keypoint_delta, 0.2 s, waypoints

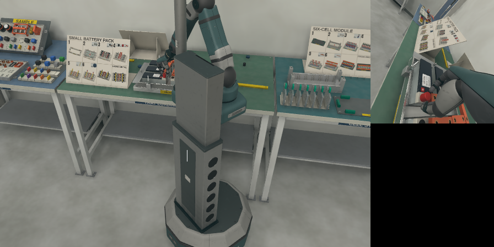R -136 972 1690, 8 99 8, -74 1 67, 16, tips 15 24 124, 16 69 125, 7 43 70. Base. Camera 1947, -1 63 78, 100 1 0

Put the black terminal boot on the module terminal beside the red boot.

R526483515502500493499500503t500499500i500501500m500500502 B500500500
